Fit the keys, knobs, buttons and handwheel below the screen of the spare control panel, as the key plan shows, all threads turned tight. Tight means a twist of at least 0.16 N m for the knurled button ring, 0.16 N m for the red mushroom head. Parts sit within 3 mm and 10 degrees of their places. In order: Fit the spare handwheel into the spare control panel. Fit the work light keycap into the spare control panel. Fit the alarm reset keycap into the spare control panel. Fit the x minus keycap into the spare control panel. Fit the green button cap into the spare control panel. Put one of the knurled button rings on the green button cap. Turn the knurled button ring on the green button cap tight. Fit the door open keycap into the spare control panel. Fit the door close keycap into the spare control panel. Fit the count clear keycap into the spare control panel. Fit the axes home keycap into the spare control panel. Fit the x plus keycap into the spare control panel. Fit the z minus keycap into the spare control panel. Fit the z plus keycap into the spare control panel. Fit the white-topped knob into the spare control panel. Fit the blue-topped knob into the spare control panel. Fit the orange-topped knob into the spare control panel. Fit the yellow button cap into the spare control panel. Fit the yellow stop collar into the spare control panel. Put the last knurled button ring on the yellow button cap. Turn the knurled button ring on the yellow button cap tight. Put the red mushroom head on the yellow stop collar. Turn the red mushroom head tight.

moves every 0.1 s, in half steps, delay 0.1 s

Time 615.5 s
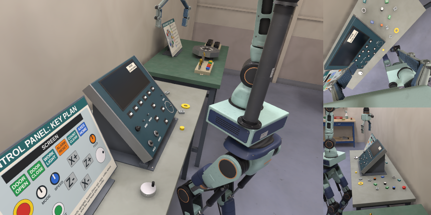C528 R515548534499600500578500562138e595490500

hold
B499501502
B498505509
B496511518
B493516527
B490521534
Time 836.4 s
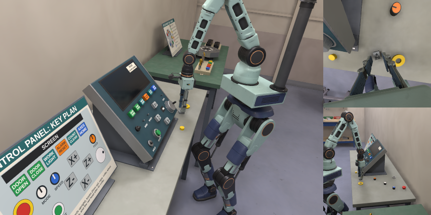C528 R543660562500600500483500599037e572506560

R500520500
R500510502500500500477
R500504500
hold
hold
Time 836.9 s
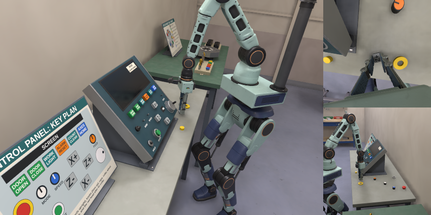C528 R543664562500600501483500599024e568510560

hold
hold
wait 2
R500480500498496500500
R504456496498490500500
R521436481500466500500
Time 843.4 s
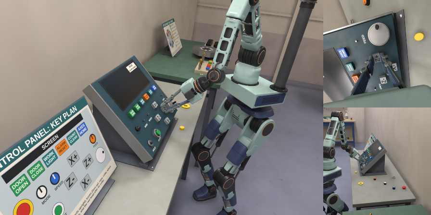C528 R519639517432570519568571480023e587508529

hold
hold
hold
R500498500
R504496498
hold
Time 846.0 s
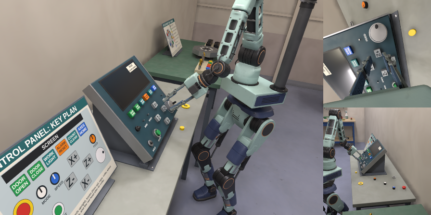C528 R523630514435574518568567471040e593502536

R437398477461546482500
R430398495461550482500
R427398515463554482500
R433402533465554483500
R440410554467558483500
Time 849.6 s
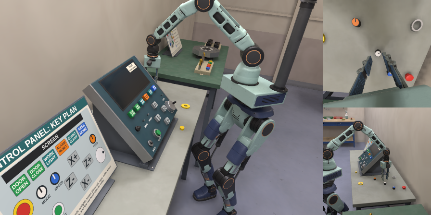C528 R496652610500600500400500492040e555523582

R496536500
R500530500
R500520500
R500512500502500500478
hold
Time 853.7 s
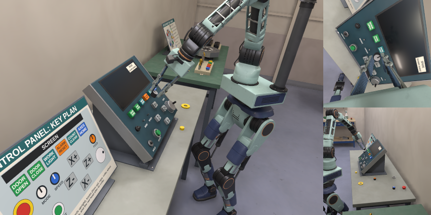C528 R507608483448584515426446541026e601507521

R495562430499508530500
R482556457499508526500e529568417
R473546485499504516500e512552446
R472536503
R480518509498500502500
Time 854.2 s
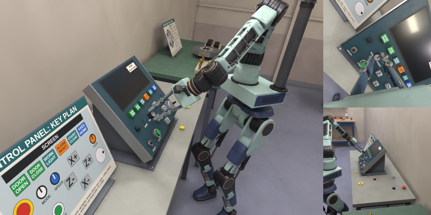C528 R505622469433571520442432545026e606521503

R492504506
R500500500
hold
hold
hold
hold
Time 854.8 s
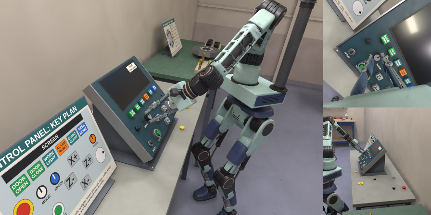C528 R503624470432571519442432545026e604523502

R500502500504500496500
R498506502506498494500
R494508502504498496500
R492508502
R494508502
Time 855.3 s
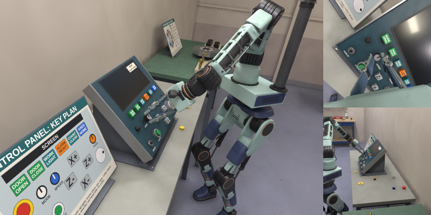C528 R502626470434572521440432543026e602524502

R494508504
R492508504
R492508504
R492508502
R492508502
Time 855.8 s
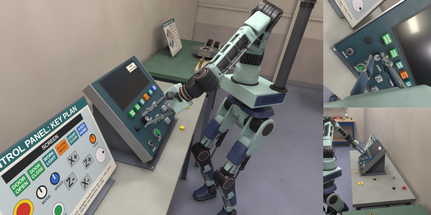C528 R500628471434572521440432543026e601526501

R492508504
R492510504
R488512504
R486516505
R482520505
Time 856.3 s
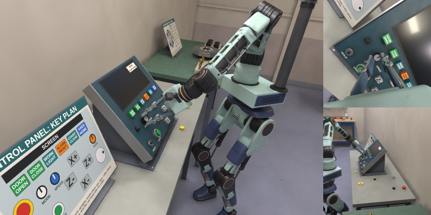C528 R499629471433572521440432543026e600526501

R496502500
hold
hold
hold
hold
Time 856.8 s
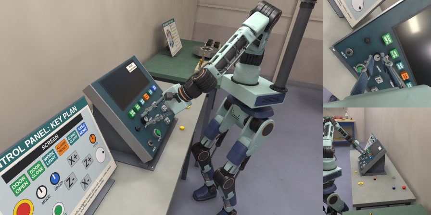C528 R499629471434572521440433543026e600526501

hold
R500500500
R502496498
hold
hold
R500500500500500500500
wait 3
R502500500500500500510
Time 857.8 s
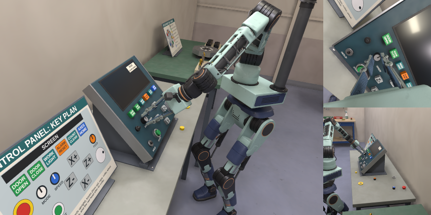C528 R499629471434572521440433543026e600526501

hold
hold
hold
R504494498
R518478493
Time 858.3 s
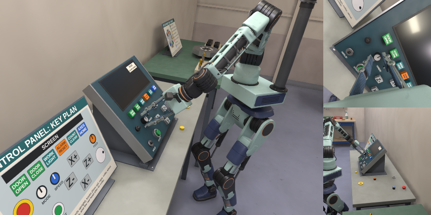C528 R500628471434572521440433543036e600525502

R530462497496504498503
R533446515486512493500
R528434539479522487500
R517426569473528483500
R504424590471532481500
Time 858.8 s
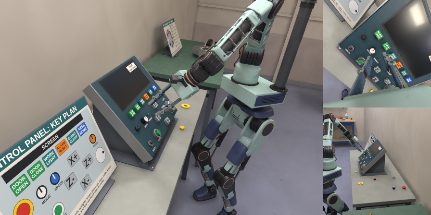C528 R507613478443580518442445560039e603511515

R492428602471534479500
R482436607473536479500
R473444609475538481500
R469448613477542481500
R471450611477542481500
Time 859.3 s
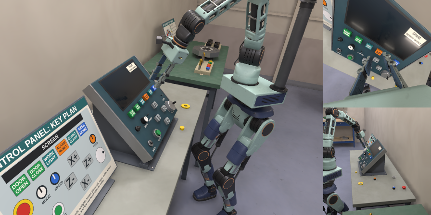C528 R502596507463592512460473588039e598499539

R473452611479544483500
R479454613481546483500
R487456616483548483500
R495462620485550485500
R503470620487550485500
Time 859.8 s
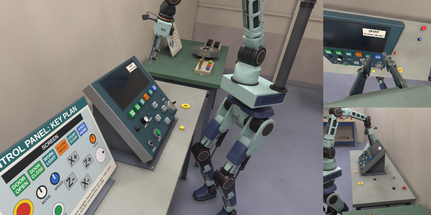C528 R497584538482598506500494600039e594497551

R509482622489548488500
R511498623490546490500
R511514621494542490500
R509528622496540492500
R505544616496534494500
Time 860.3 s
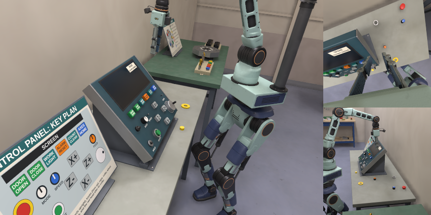C528 R499584572494600502541501591039e589497558

R501554612498530494500e454520510
R494564608500528496500
R490570602500526498500
R488574600500522498500
R482578595500520498500
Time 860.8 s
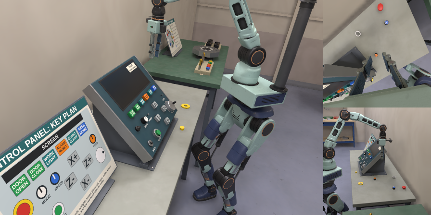C528 R498602601498600501563500578039e574505563

R478584589500520500500
R476586585500518500500
R475588583502516500500
R471590579502516502500
R469592573500516502500
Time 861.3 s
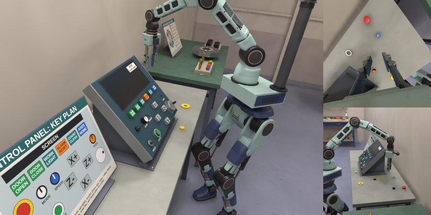C528 R492623622500600500574500567039e558518573

R471588567502516502500
R474580555502516502500
R479570535502514502500
R487558517
R494540504500502502500
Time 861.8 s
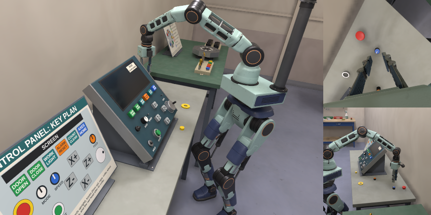C528 R485646637501600500583499556039e546537585

R498518500
R500506498
hold
hold
hold
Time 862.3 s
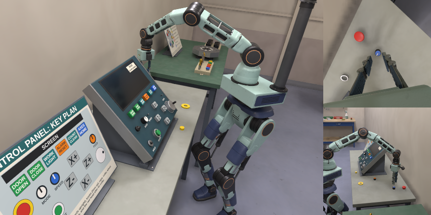C528 R485649637500600500583500556039e544540586

R502510500
R504522500
R504534502
R504538502
R502538500e490522498
R500532498
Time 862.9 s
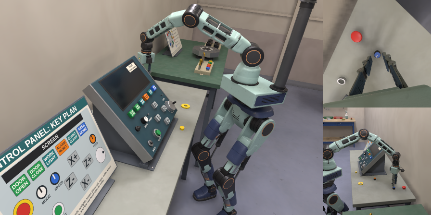C528 R486657637500600500583500556039e543544587

R500522500
R500512502500500500478
R500506500
hold
hold
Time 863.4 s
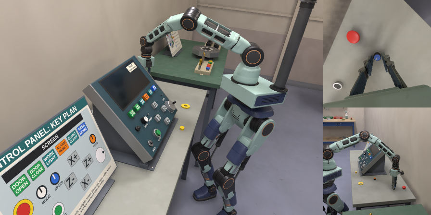C528 R486661637500600500583500556027e542546587

hold
hold
hold
hold
R500480498500498500500
R502458494500494500500
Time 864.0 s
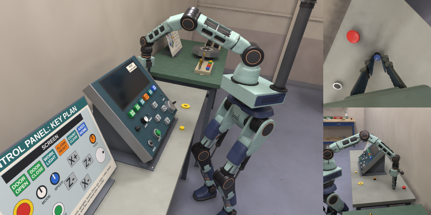C528 R486661637500600500583500556026e542546587

R511436476500482500500
R520428453500470500500
R525414433500464500500
R529408423500464498500
R527406417500466498500
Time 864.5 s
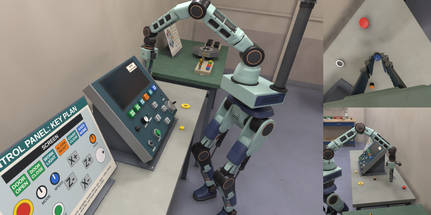C528 R490642626498600501568501574026e549530580

R525410417500468498500
R524410415500466498500
R522410413500464498500
R520412413500462498500
R518414411500460498500
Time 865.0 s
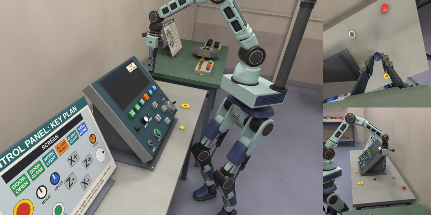C528 R497617603498600501541500591026e567510567

R514416408500458498500
R510418404500454500500
R506422400502448500500
R504426400502444502500
R498432398504436502500
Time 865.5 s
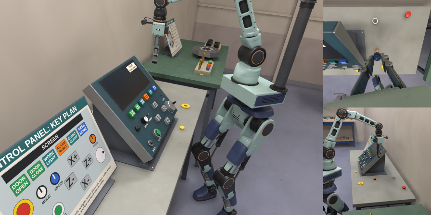C528 R500595577496600502497498600026e584499561

R494440394504428504500
R491454386508418504500
R489470387510410506500
R488490393512406506500
R492508404514406507500
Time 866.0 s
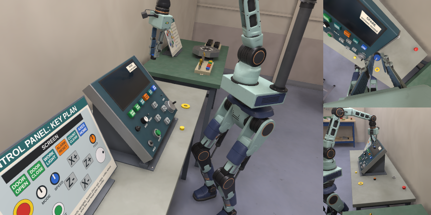C528 R498582545488599504424488564026e591496557

R496524408518404509500
R504534410520404511500
R512542412524406511500e513500475
R517548417528408509500
R525554417532410509500
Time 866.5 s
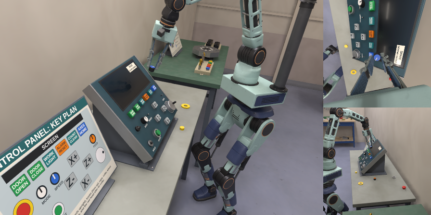C528 R500590523475597508404476487026e593497552

R532554415534410509500
R536554415536412509500
R538556413542412510500
R538554415546414510500
R535548421548420510500
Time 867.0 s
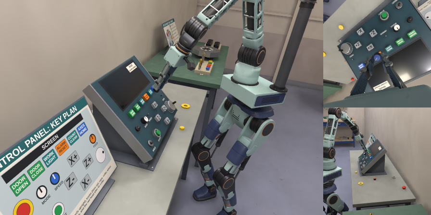C528 R510607497455588514458493409026e595500540

R525544431550424510500
R515542439550430510500
R504536456544444508500
R493528474538454508500
R483526487536460505500
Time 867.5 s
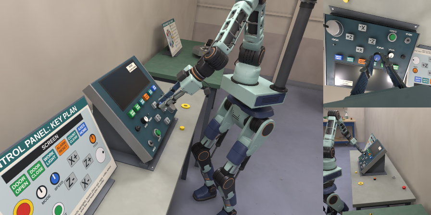C528 R513617483438576519514535407026e594507525

R478526495534466505500
R474528501522478503500
R472530507508490502500
R482518507
R494506504
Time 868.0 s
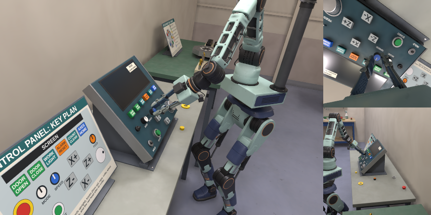C528 R506625483432571520529550418026e591513519

hold
R500500500
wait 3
R498502500
R498506502
R494508504
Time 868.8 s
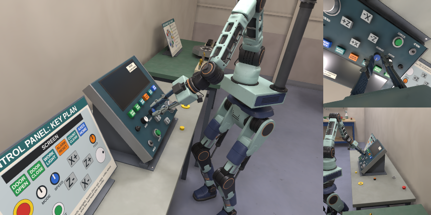C528 R506625483432571520529550418026e590513519

R494508504
R492506502
R492506502
R492508502
R492508504
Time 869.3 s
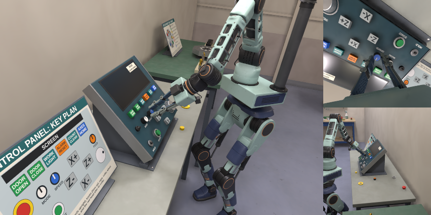C528 R504627484432571520529550418026e589514518

R492508502
R492508502
R492508502
R490512504
R486514505
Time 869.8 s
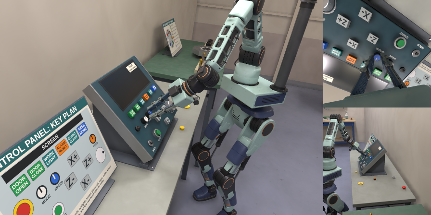C528 R503628484432571520528550418026e588515517

R484518505
R482520505
R496504500
hold
hold
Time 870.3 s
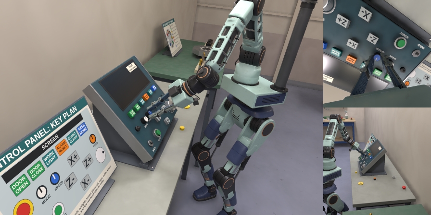C528 R503628485432571520528550418026e588515518

hold
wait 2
R498500500
R502498500
hold
hold
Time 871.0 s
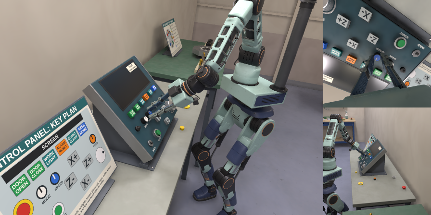C528 R503628485432571520528550418026e588515518

R502496500500500500510
hold
hold
hold
R506494498
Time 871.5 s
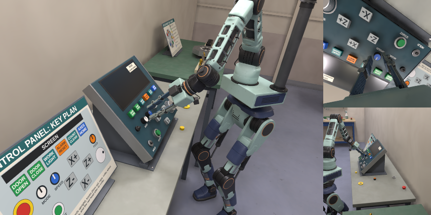C528 R503628485432571520528550418036e588515518

R518482495
R528466499492508498503
R526456511478522495500
R519446535462538490500
R512438557451556486500
